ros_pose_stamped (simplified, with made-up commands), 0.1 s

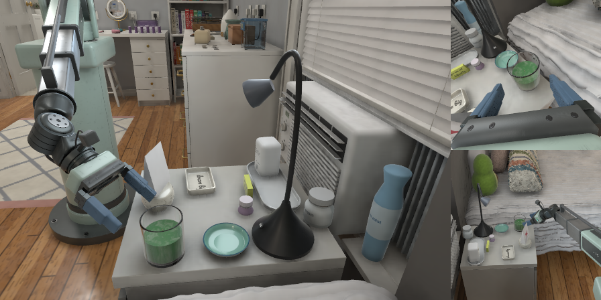R 384 -844 92, 71 -41 -58, -50 -87 0, 94. Camera 507 -1320 444, 11 89 -44, 99 -11 1
pose: {position: {x: 0.3835, y: -0.8437, z: 0.0921}, orientation: {x: 0.858, y: -0.229, z: 0.444, w: 0.119}}
gripper: {position: 0.0940}

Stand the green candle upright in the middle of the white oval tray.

pose: {position: {x: 0.4138, y: -0.8613, z: 0.0761}, orientation: {x: 0.856, y: -0.229, z: 0.448, w: 0.121}}
